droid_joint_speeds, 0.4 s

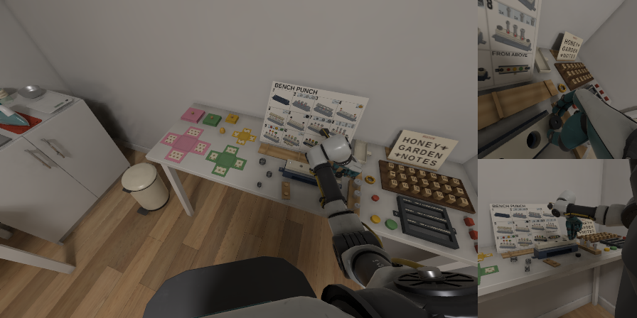R joints 17 23 80 -15 -93 81, 441 -500 881, -1 0 -100, 3 -100 0, 33, tips 15 23 124, 24 70 125, 6 72 125, -10 40 62, -22 40 55. Torso joints 419. Base. Camera 71 -17 1517, 63 -11 -77, -17 -99 0

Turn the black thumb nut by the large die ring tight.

[-0.62, 0.65, 0.51, 1.21, 1.05, -1.45, 0.66, 0.000, 0.000, 0.000, 0.000, 0.000, 0.000, -0.001, -0.003, 0.000, 0.000, 0.000, 0.006, 0.001, -0.002, 0.006, 0.000, 0.000, 0.000, 0.000]
